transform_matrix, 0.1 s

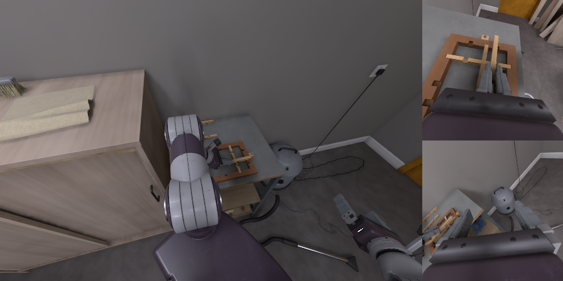R 421 -135 1016, 79 43 -45, 35 -90 -24, 94. L 349 309 862, 72 -40 -57, -48 -87 0, 11. Base. Head 47 49. Camera -7 57 1512, 45 48 -76, 73 -68 0
right matrix: 0.507 0.354 0.786 0.421 -0.033 -0.903 0.429 -0.135 0.861 -0.244 -0.446 1.016; gripper: 0.094
left matrix: 0.494 -0.484 0.722 0.349 -0.276 -0.875 -0.398 0.309 0.824 -0.003 -0.566 0.862; gripper: 0.011
base: 0.000 0.000 0.000
head: 0.821 0.858

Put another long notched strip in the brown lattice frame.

right matrix: 0.508 0.354 0.785 0.422 -0.033 -0.903 0.429 -0.134 0.861 -0.244 -0.447 1.017
left matrix: 0.495 -0.489 0.718 0.342 -0.275 -0.872 -0.404 0.297 0.824 0.003 -0.566 0.852; gripper: 0.000
base: 0.000 0.000 -0.001
